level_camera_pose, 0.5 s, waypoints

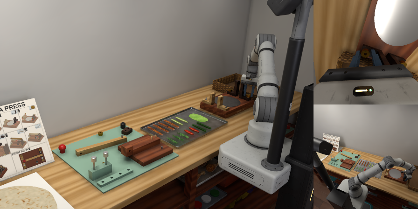R 617 806 2081, 0 100 1, -93 0 37, 33. Base. Camera 890, 2 40 92, 100 -4 0
R654701770500600501407500537033 B500500500

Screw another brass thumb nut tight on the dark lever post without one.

R654701770500600501427501432033
